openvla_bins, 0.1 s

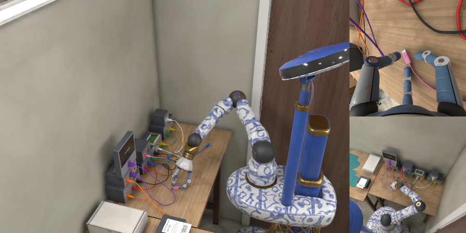R 11 355 1910, -37 93 8, 58 16 80, 37, tips 0 -26 146, 23 13 146, -24 13 146. Base. Camera 2189, -4 -84 -54

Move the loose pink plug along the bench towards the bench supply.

128 128 128 128 128 128 74 128 128 128 128 128 129 128 128 128 128 128 128
